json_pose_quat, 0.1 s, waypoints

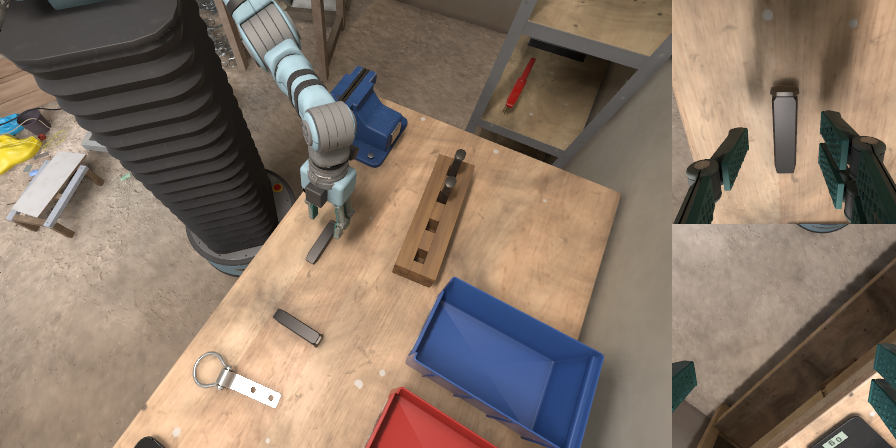R 552 -212 246, 0 0 -100, 0 100 0, 120. L 494 339 71, 10 -11 -99, 71 70 0, 54. Camera 793 313 662, -43 6 -90, 23 97 -5
{"right": {"position": [0.552, -0.212, 0.246], "rotation": [0.000, 0.000, -1.000, 0.000], "gripper": 0.120}, "left": {"position": [0.494, 0.339, 0.071], "rotation": [0.068, 0.383, 0.921, -0.029], "gripper": 0.054}}

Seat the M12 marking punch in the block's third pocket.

{"right": {"position": [0.552, -0.212, 0.247]}, "left": {"position": [0.494, 0.339, 0.061], "rotation": [0.067, 0.385, 0.920, -0.028]}}
